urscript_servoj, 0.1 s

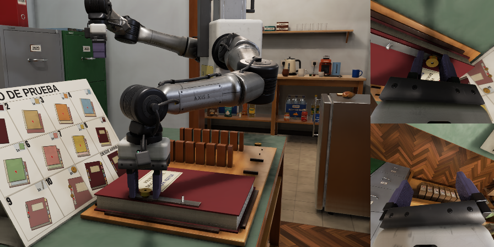R joints 103 -1 -81 74 -79 102 -104, 508 102 330, 0 0 -100, 0 100 0, 94. L joints 26 78 -25 61 80 -86 -129, 391 754 68, 0 -1 -100, 96 -26 1, 36. Torso joints 331. Base. Camera 427 1434 340, -17 -97 -20, -99 17 0
servoj([1.8029, -0.0112, -1.4135, 1.2835, -1.3873, 1.7814, -1.8089]) # right
rq_move(0) # right
servoj([0.4551, 1.3579, -0.4357, 1.0587, 1.4015, -1.5026, -2.2513]) # left
rq_move(158) # left
set_torso([0.331])
set_base([0.000, 0.000, 0.0000])

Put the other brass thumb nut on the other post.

servoj([0.4584, 1.3677, -0.4315, 1.0671, 1.4054, -1.5140, -2.2353]) # left
set_base([0.000, 0.000, 0.0003])
